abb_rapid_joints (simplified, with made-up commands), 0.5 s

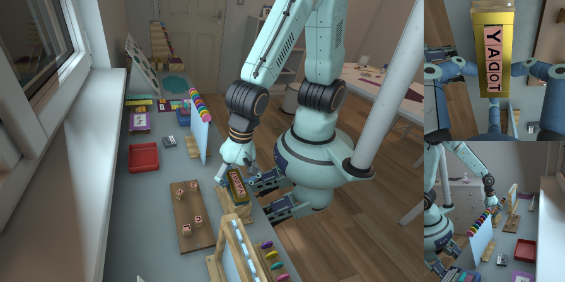R joints -37 13 122 -7 34 62, 295 247 77, -1 6 -100, 94 -34 -3, 42, tips 0 -31 131, 26 15 131, -23 13 130. Torso joints 149. Camera 423 643 515, -11 -80 -59, -99 8 8
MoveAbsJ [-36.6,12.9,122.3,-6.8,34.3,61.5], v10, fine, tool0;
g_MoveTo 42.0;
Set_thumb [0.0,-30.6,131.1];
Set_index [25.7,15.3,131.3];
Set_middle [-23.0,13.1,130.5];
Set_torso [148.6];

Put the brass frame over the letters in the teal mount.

MoveAbsJ [-38.0,13.5,121.3,-11.7,36.6,66.9], v40, fine, tool0;
g_MoveTo 48.8;
Set_thumb [0.0,-33.7,135.1];
Set_index [28.3,17.4,134.4];
Set_middle [-26.3,15.2,131.2];
